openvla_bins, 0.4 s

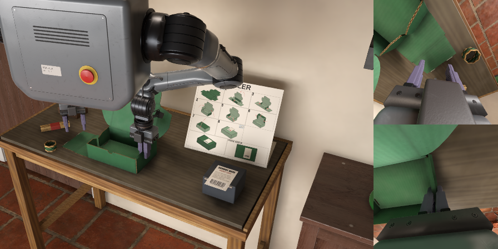R -158 110 1470, -3 85 53, 90 26 -36, 10. L -449 10 1580, -2 85 52, -98 10 -20, 56. Base. Camera 927, 2 -85 -52

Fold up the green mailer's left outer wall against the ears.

128 128 128 128 128 128 19 92 137 151 126 211 179 135 128 128 128
